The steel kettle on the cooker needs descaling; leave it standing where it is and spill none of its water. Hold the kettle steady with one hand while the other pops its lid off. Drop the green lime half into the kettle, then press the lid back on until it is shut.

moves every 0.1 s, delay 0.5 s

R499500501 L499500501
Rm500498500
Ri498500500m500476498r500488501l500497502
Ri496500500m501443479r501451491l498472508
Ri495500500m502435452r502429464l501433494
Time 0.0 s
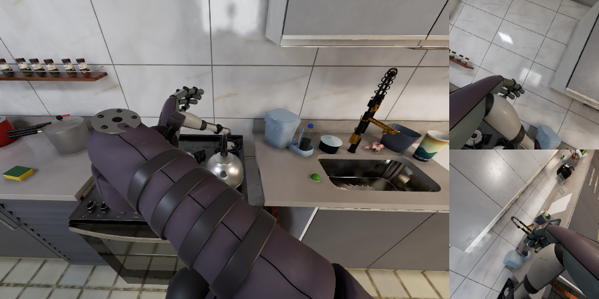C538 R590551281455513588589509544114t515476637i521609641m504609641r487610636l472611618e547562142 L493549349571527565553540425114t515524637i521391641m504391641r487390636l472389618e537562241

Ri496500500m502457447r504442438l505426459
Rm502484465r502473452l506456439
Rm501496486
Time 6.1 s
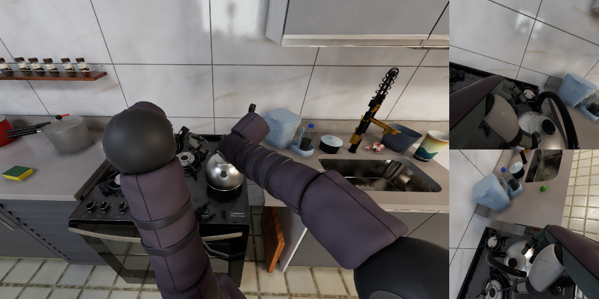C538 R510604391447551568577562514031t515509640i515574640m507535580r491532570l477532563e545552259 L482621409578559523528500404044t515499640i515416640m507465580r491468570l478468563e471539302

R483517517i500494500 L525513497i500505500
R481519520t500507500i500495500 L530517498t500498500i500504500
R482519520t500504499i500494498m500500499r500500499l500500499 L532518499
R484516517t500502500i500498500m500499500r501500500 L531518501t500499500
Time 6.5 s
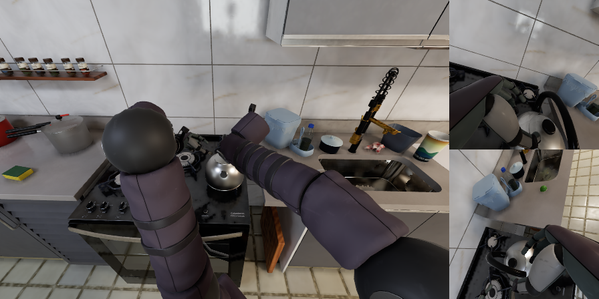C538 R510604391447551568577562514030t515509640i515574640m507535580r491532570l477532563e545552259 L482621409578559523528500404044t515499640i515416640m507465580r491468570l478468563e471539302

R487512512t500506499i500493498m500500499r500500499 L526516502t500501500
R490508508t501516497i501485495m500500496r500500497l500501497 L521514503t500496500i500506499m500500499r500500499l500500499
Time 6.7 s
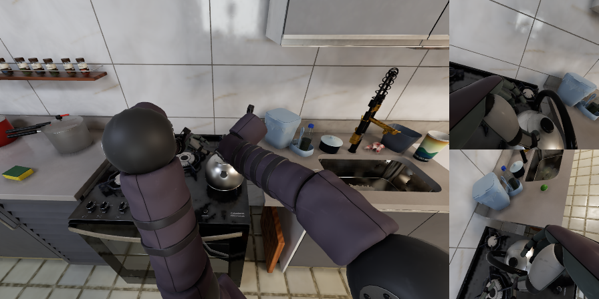C538 R509606392446551567577562514021t515514640i515566641m507535580r491532570l477532563e545553260 L484622409578559523528500404038t515496640i515421640m507465580r491468570l478468563e471539302

R494505504t500503500i500498500m500501500r499500500l501500500 L516511502t500498500i499500500m500500501r501500500l500501500
Rt500495501i500508503m500500502r500500501l500500501 L511508501t500494500i500504500m500500499r500500499l500500499
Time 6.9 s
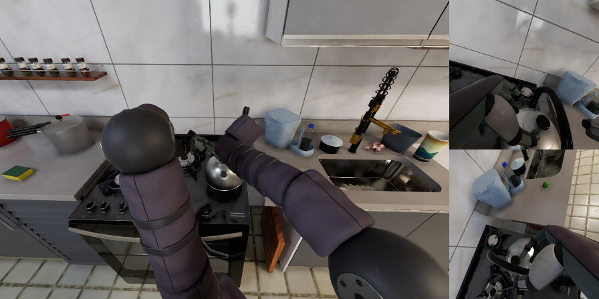C538 R506609396447551567577562514017t515518640i515564641m507535580r491532570l477532563e542556263 L489625409578559523528500404036t515495640i515423640m507465580r491468570l478468563e470539302

Rt499491502i499512504r500500502 L507504500t500501500i500496501m500500501r500500501l500500501
Rt500496500i500506501l500500501
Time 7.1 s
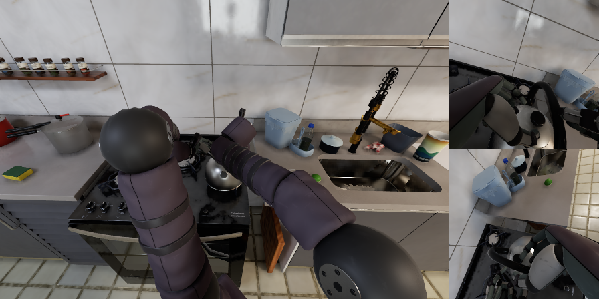C538 R503612399447551567577562514015t515519640i515562640m507535579r492532570l477532562e540560267 L494628409578559523528500404035t515494640i515424640m507465580r491468570l478468563e469539303

Rt500499500i500501500 Li500497500
Lt500501500
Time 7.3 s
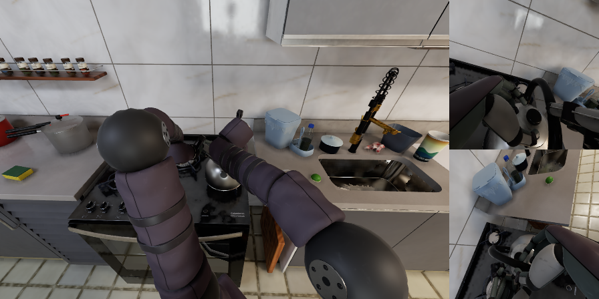C538 R502613400447551567577562514001t516528638i516554637m507535577r491532568l477532560e539562268 L497630410578559523528500404032t515493640i515427640m507465579r491468570l478468562e467540304

hold
Lm500500499
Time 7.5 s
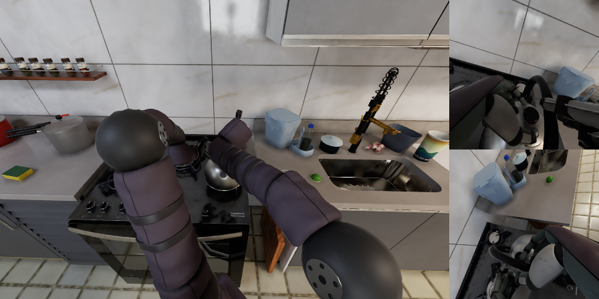C538 R501613401447551568577562514011t515522639i515561640m507535579r491532569l478532562e538562269 L499631410578559523528500404029t515490640i515427640m507465580r491468570l478468562e465541305

Rt500506500i500495500 Lt500494500i500506500
Lt500488500i500512500
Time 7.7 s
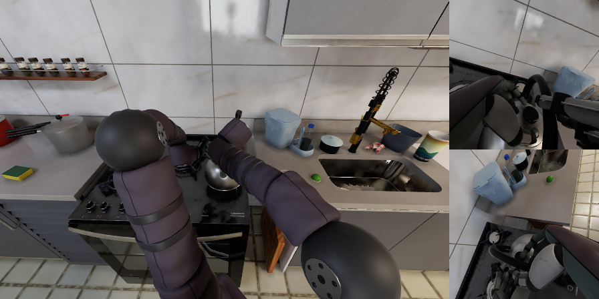C538 R501613401446551568577562514015t515520640i515565641m507535580r491532570l478532562e538563269 L499632410578559523528500404033t515492640i515424641m507465580r491468571l478468563e465541305

Rt500505500i500494500 Li500512500
Rt500504500i500494500 Li500512500
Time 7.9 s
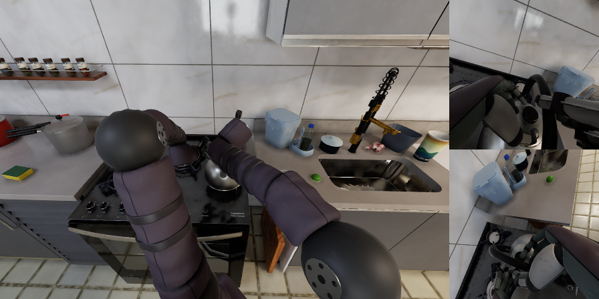C538 R501613401447551568577562514015t515520640i515564641m507535580r491532570l478532563e538563269 L499632410578559523528500404033t515493640i515424640m507465580r491468571l478468563e465541305

Rt500504500i500494500 Lt499508500i500505500
Rt500504500i500494500 Lt500506500i500502500
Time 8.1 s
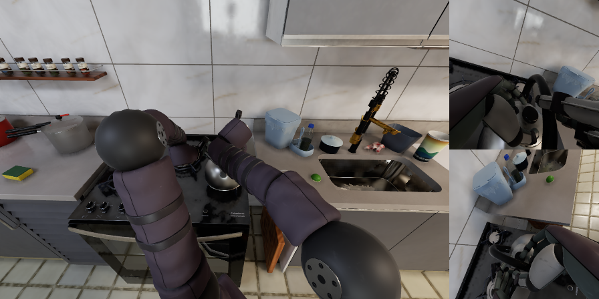C538 R501613401447551568577562514014t515520640i515564641m507535580r491532570l478532563e538563269 L499632410578559523528500404034t515493640i515424640m507465580r491468571l478468563e465541305

Rt500504499i500494498 Lt500497499i500507497m500500499r500500498l500500498
Rt501513496i502487493m500500497r500500497l500500497 Lt501485498i501514495m500500496r500500496l500500497
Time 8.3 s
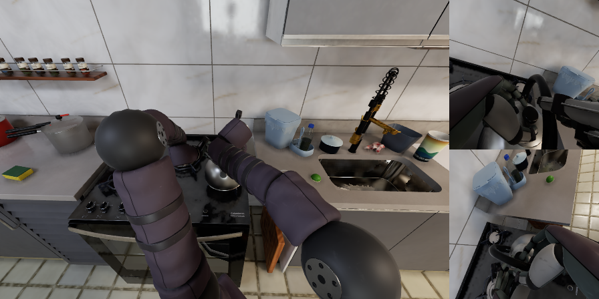C538 R501613401447551568577562514007t515525640i515560641m507535580r491532570l478532563e538563269 L499632410578559523528500404022t516485640i515433640m507465580r491468571l478468563e465541305

Rt502521493i503479489m500500496r500500496 Lt501478496i502520491l500500497
Rt502522493i503479490m500500496l500500497 Lm500500496r500500496l500499497
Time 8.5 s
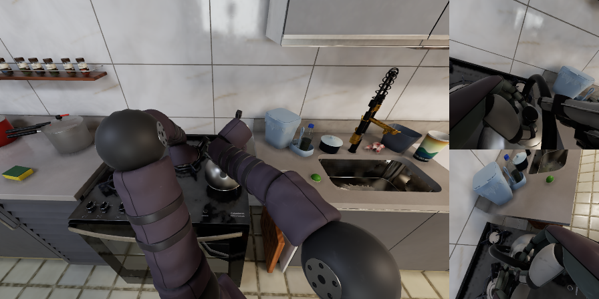C538 R501613401447551568577562514005t515526640i515557641m507535580r491532570l478532563e538563269 L499632410578559523528500404018t516484640i515437641m507465580r491468571l478468563e465541305

Ri503478490m500500496r500501496l500501497 Li503519493m500500496r500499496l500499497
Rm500500496l500501497 Lt501480496i503521492m500500496l500499497
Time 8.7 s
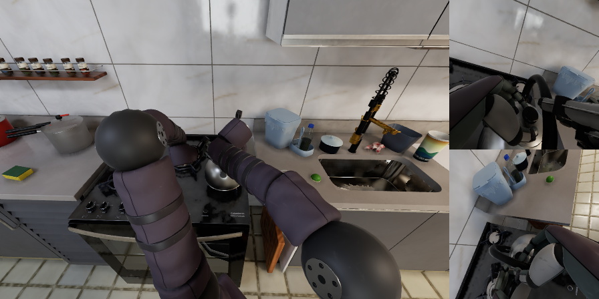C538 R501613401447551568577562514003t515527640i515556642m507535580r491532570l478532563e538563269 L499632410578559523528500404023t515489640i515439641m507465579r491468571l478468563e465541305

Rm500500496r500501497l500501497 Lt501479496i503522492m500500496r500499497l500499497
Rm500500496r500501497l500501497 Lm500500496r500499497l500499497
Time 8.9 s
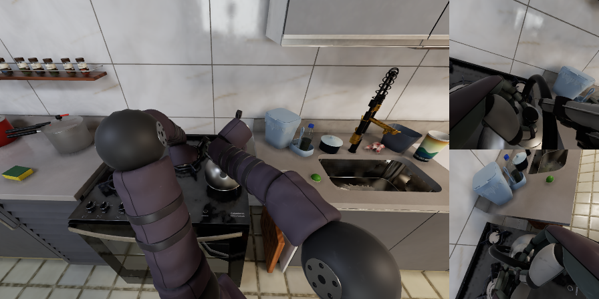C538 R501614401447551568577562514002t515528640i516555640m507535578r491532568l478532561e538563269 L499632410578559523528500404016t515484639i515441640m507465577r491468568l478468561e465541305

Lm500500496r500499497l500499497
Rm500501496r500501497l500501497 Lm500499497r500499497l500499497
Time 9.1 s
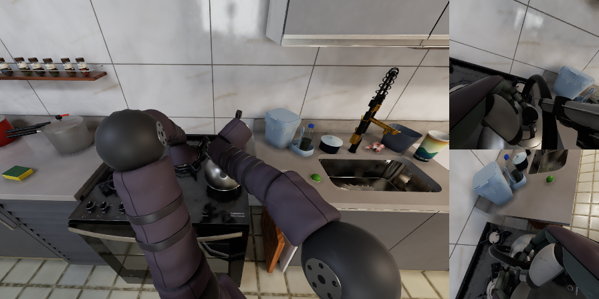C538 R501614401446551568577562514001t515529639i516555640m507535575r491532566l478532559e538563269 L499632410578559523528500404015t515483639i515442639m507465575r491468565l478468559e465541305

hold
Rr500501497l499501498 Lm500498498r500499498l499499498
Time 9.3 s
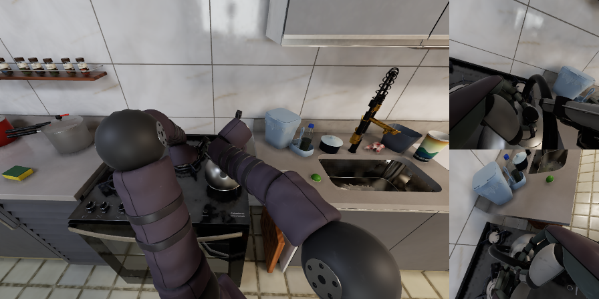C538 R501614400447551567577562514001t516529639i517555640m507535573r491533564l478533557e538563269 L499632410578559523528500404015t516483639i515442640m507465572r491467563l478467557e465541305

Rm500502498r500501498l499501499 L500498498
hold
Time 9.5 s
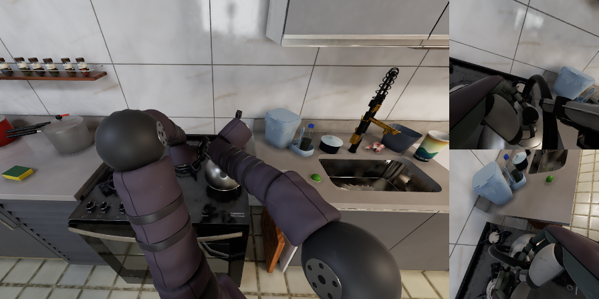C538 R501614400447551567577562514001t516529639i517555640m507535570r491534562l478533555e538563269 L499632410578559523528500404015t516483639i515442640m507465569r491466561l478466555e465541305

L500496498
L500495498
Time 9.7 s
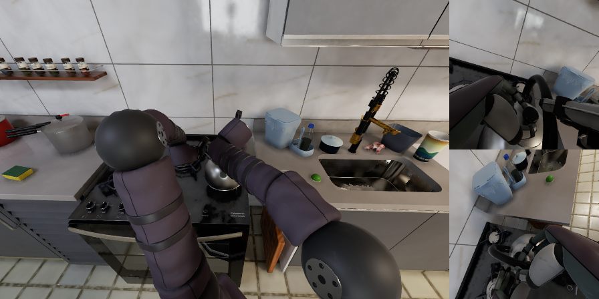C538 R501614400447551567577562514002t516529639i517555640m507536568r491535560l478534553e538563269 L499632410578559523528500404015t515483639i515442640m507464567r491465559l478466553e465541305

L500494498
L500493498
L500491498
L500490498
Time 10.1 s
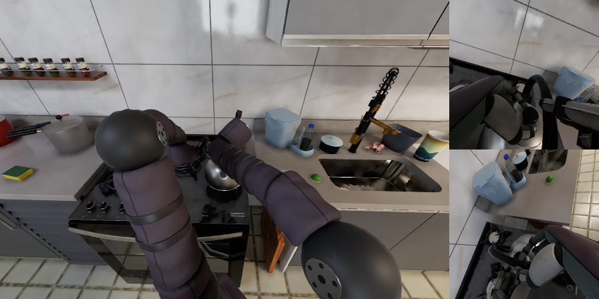C538 R501614400447551567577562514002t516529639i517555640m507538566r491536558l477535552e538563269 L499632410578559523528500404016t515483639i515442640m507463566r491465558l477465552e465541305

L500492498t501486497i502516494r500499499l500499500
L500492499t501492499i501510497
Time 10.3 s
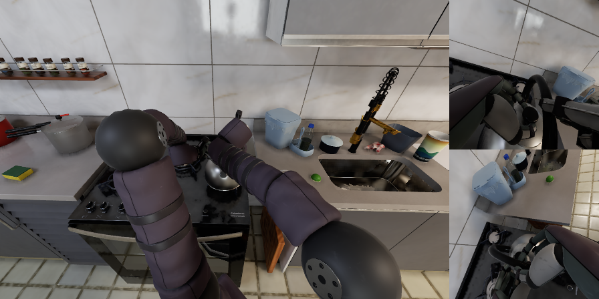C538 R501614400447551567577562514003t516529639i517555640m507538565r491536558l477535552e538563269 L499632410578559523528500404016t515483639i515442640m507463566r491465558l477465552e465541305

hold
hold
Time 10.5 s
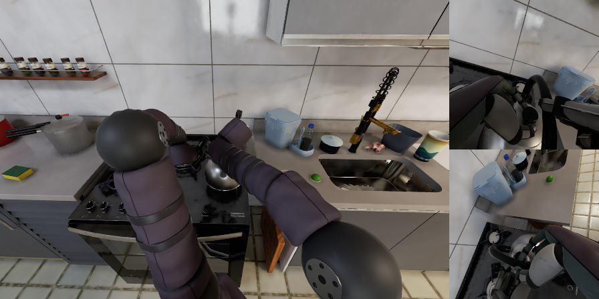C538 R501613400447551568577562514003t516529639i517554640m507538565r491536558l477535552e538563269 L499631410578559523528500404016t515483640i515442640m507463566r491465558l477465552e466541305

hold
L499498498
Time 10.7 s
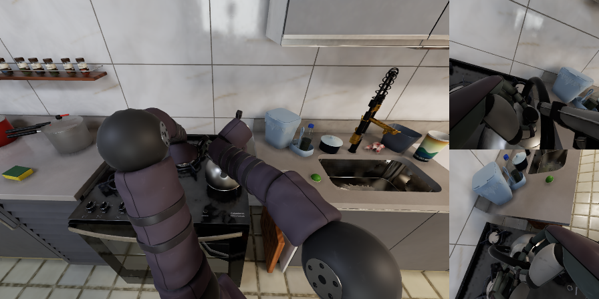C538 R501614400447551568577562514003t516529639i517555640m507538565r491536558l477535552e538563269 L499630410578559523528500404016t515483640i515442640m507463566r491465558l477465552e467540304

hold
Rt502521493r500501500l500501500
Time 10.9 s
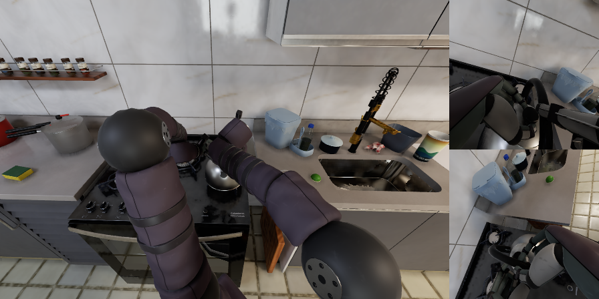C538 R501614401447551568577562514003t516529639i517555640m507538565r491536558l477535552e538563269 L499629410578559523528500404016t515484640i515443640m507463566r491464557l477464551e467540304

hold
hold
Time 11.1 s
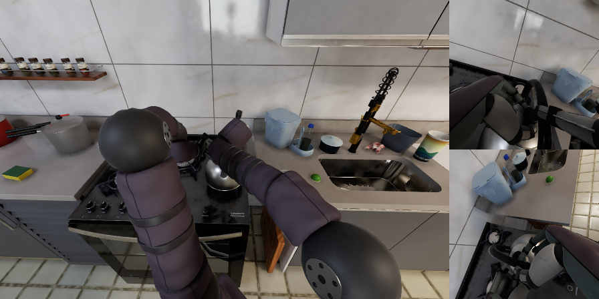C538 R501614401447551568577562514003t516529639i517555640m507538565r491536558l477535552e538563269 L499628410578559523528500404017t515484640i515443640m507463566r491464557l477464552e468540303

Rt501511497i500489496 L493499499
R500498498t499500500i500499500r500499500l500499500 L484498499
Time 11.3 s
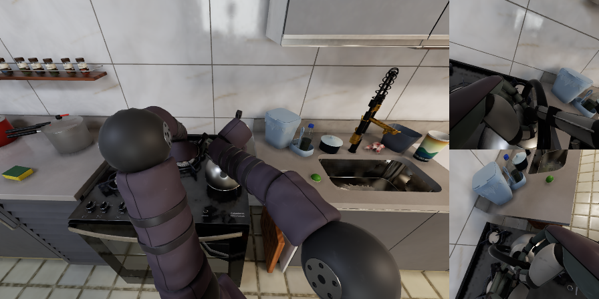C538 R501614401447551568577562514003t516529639i517555640m507538565r491536558l477535552e538563269 L499628410578559523528500404017t515484640i515443640m507463566r491464557l477464552e468540303

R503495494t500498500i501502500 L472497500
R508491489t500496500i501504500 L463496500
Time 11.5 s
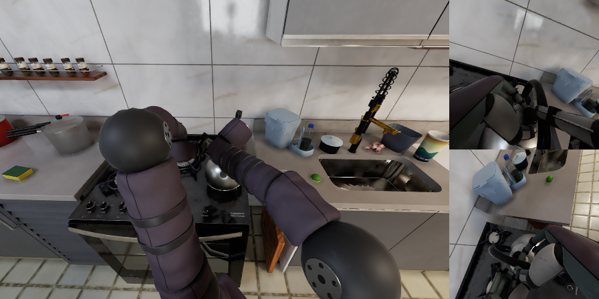C538 R501614401447551568577562514003t516529639i517555640m507538565r491536558l477535552e538563269 L499628410578559523528500404017t515484640i515443640m507463566r491464557l477464552e468540303

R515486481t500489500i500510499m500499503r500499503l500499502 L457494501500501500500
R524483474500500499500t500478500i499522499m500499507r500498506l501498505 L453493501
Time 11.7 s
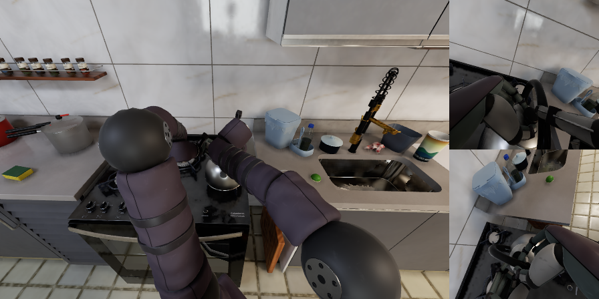C538 R501614401447551568577562514002t516529639i517555640m507538565r491537558l477536552e538563269 L499628410578559523528500404017t515484640i515443640m507463566r491464557l477464552e468540303

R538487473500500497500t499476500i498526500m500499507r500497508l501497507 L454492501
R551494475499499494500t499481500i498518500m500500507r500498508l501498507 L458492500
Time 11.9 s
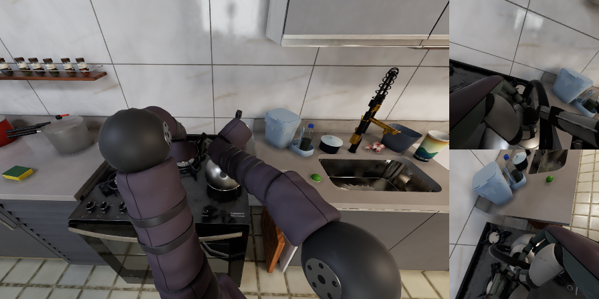C538 R501613401447551568577562514004t516528639i517556641m507538565r491536558l477536552e538563269 L498628410578559523528500404017t515484640i515443640m507463566r491464557l477464552e468540303

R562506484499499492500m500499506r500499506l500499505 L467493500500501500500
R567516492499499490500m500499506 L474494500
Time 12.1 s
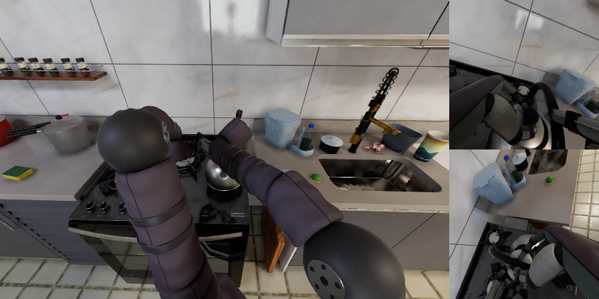C538 R502613400446551568577562515006t516527639i518558641m507538565r491536558l477535552e538561268 L493627411578559523528500404017t515484640i515443640m507463566r491464557l477464552e467540304

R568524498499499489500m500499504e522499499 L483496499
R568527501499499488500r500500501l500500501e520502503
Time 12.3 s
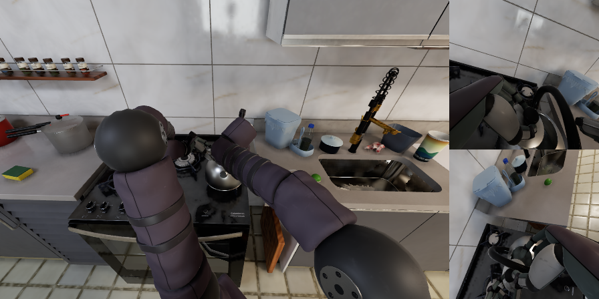C538 R505610397447551568577562515021t516516640i517568640m507537569r491535561l477534554e541558265 L486627411578559522527500404017t515484640i515443640m507463566r491464557l477464552e465541304

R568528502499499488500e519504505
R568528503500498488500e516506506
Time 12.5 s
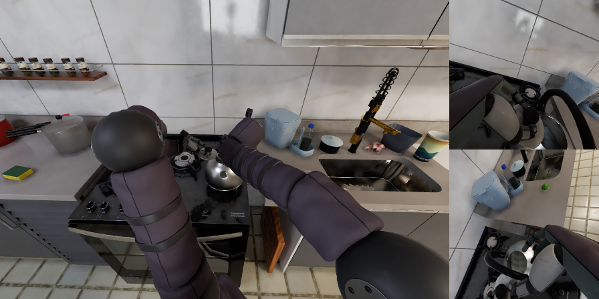C538 R512609393448552568579560515045t515501640i516585641m507537573r491532566l478532559e544554261 L479626411578559522527500404017t515484640i515443640m507463566r491464557l477464552e464541305

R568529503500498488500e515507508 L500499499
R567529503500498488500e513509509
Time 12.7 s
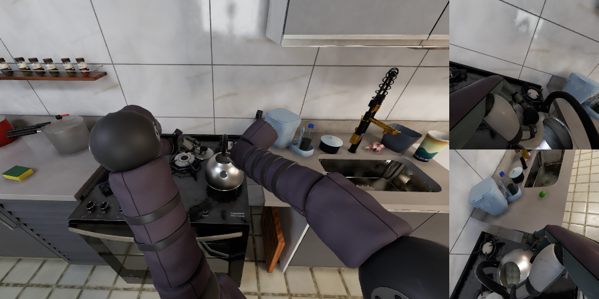C538 R522611391450555567581556515048t515498640i515586641m507536578r491532569l478532562e548552259 L475625412578559521527500404017t515484640i515443640m507463566r491464557l477464552e462542306

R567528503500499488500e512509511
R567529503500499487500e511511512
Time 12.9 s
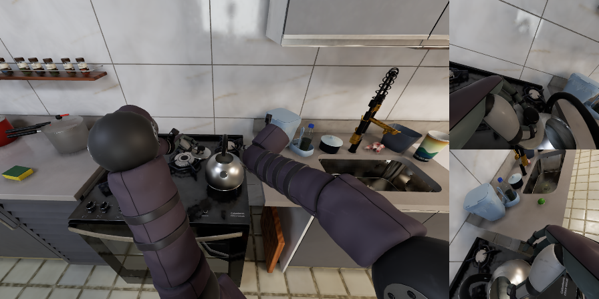C538 R529614391452557567584553515049t515497640i515586640m507535579r491532570l478532562e551552259 L473624412578559521526500404017t515484640i515443640m507463566r491464557l477464552e462542306

R568528503500499487500e510513513
R568528503500499488500
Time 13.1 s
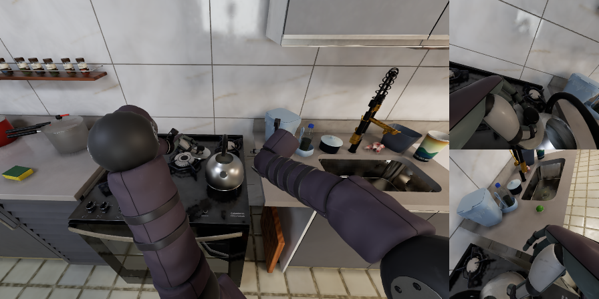C538 R543619392456561566587546516049t515497640i515586640m507535579r491532570l478532563e554553260 L472624412578559521526500404017t515484640i515443640m507463566r491464557l477464552e462542306

R568529502500499488500
R567528503500499488500
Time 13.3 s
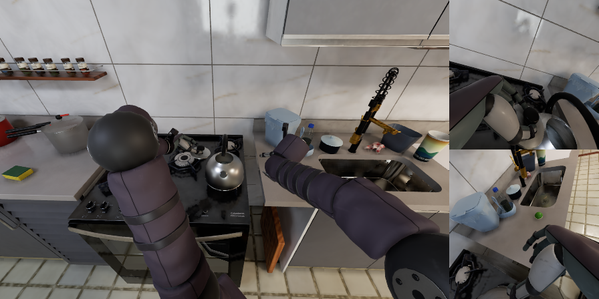C538 R553624393459564565590540517049t515497640i515586640m507535579r491532570l478532563e556554261 L472624412578559521526500404017t515484640i515443640m507463566r491464557l477464552e462542306

R567529503500499488500
R567528503500499488500
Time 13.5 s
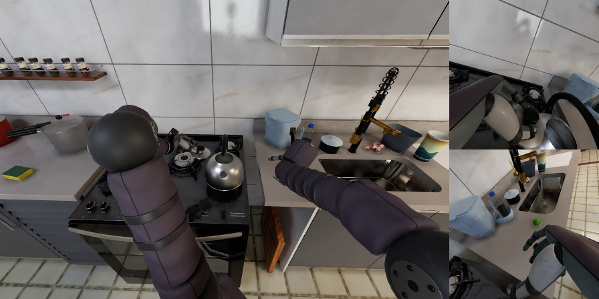C538 R561628393462566565592536517049t515497640i515586640m507535579r491532570l478532563e558555262 L472624412578559521526500404017t515484640i515443640m507463566r491464557l477464552e461542306

R566529502500499488500
R564527502500499488500e491531527
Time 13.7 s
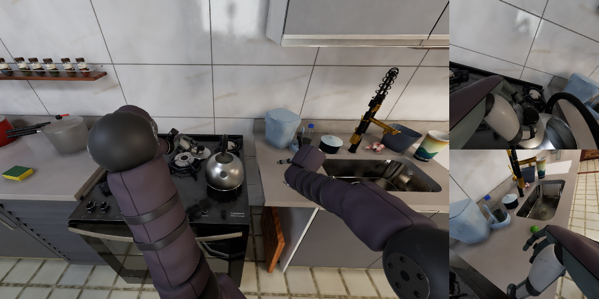C538 R574634394467569564594528518049t515497640i515586640m507535579r491532570l478532563e559557264 L472624412578559521526500404017t515484640i515443640m507463566r491464557l477464552e461542306

R558524502500499489500e486534528
R550520502500499491500e485535527
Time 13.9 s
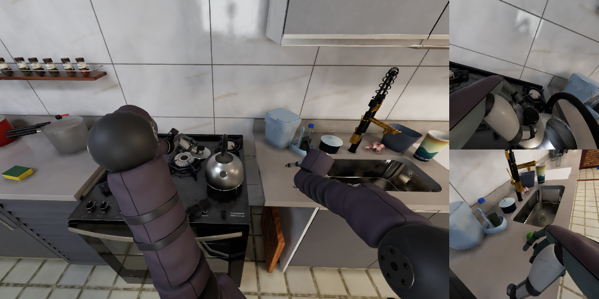C538 R584638395471571564596522518049t515497640i515586640m507535579r491532570l478532563e560560267 L472624412578559521526500404017t515484640i515443640m507463566r491464557l477464552e461542306

R540516502500499493500e487533523 Lt502490498i501509496
R531512501500499494500
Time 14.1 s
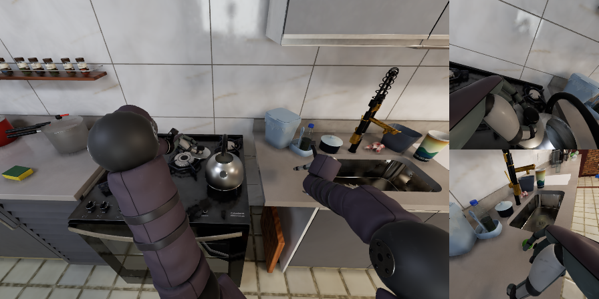C538 R595643395475573564597516519049t515497640i515586640m507535579r491532570l478532563e561563270 L472624412578559521526500404017t515484640i515443640m507463566r491464557l477464552e461542306

R520507501
hold
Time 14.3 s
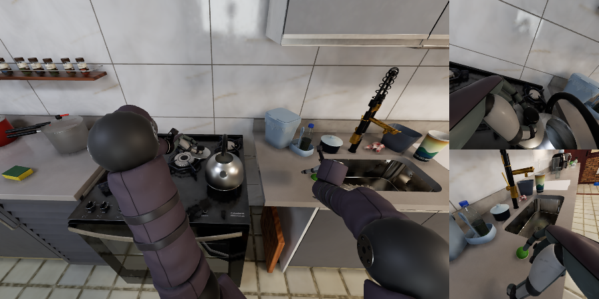C538 R605647396479575563598510520049t515497640i515586640m507535579r491532570l478532563e560567274 L472624412578559521526500404017t515484640i515443640m507463566r491464557l477464552e461542306

hold
hold
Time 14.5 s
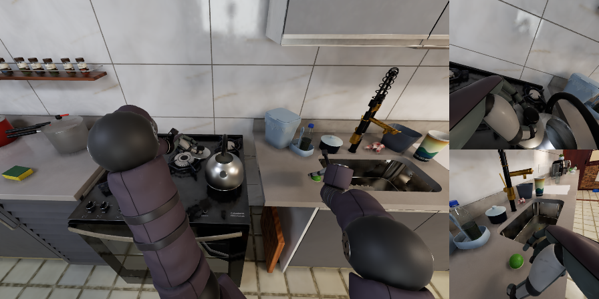C538 R614651396483576563598505520049t515497640i515586640m507535579r491532570l478532563e559572278 L472624412578559521526500404017t515484640i515443640m507463566r491464557l477464552e461542306

R500499498
hold
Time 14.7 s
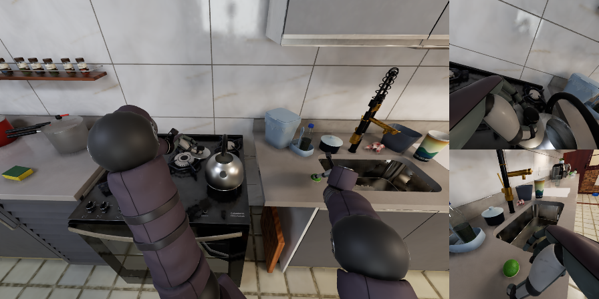C538 R619654397485576563598502521049t515497640i515586640m507535579r491532570l478532563e557577281 L472624412578559521526500404017t516484639i515443640m507463566r491464557l477464552e461542306

hold
R499507505
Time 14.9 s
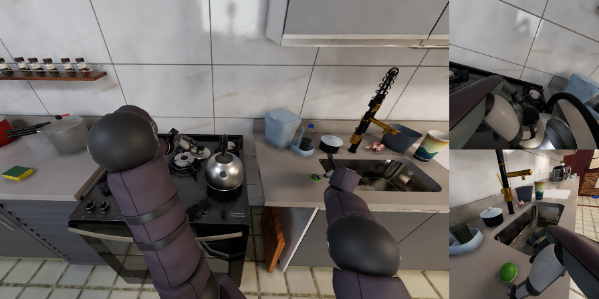C538 R622655397486577563598501521049t515497640i515586640m507535579r491532570l478532563e557579282 L472624412578559521526500404017t516484639i515443640m507463566r491464557l477464552e461542306

R498515511
R496524518
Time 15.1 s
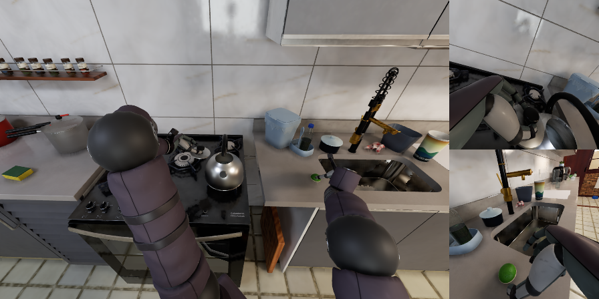C538 R622655397486577563598500521049t515497640i515586640m507535579r491532570l478532563e557579282 L472624412578559521526500404017t516484639i515443640m507463566r491464557l477464552e461542306

R496527521
R496526521e511530511
